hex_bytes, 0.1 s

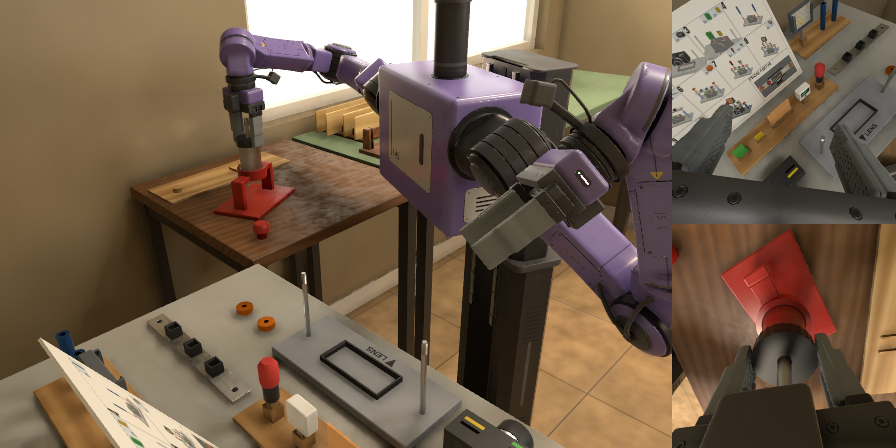R -230 407 1301, 0 100 0, -74 0 67, 58. L 140 283 514, -79 60 -12, 10 32 94, 94. Base. Camera 577, -2 44 90, 100 4 0

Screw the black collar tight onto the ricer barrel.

800800800800800800709800800800800800800000800800800
